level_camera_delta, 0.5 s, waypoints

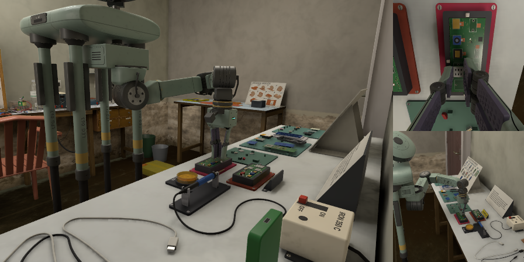R 86 241 808, 0 100 0, -80 0 60, 15. Base. Camera 289, 1 21 98, 100 -3 0

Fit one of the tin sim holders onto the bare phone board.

R499507500500500500496 B500500500
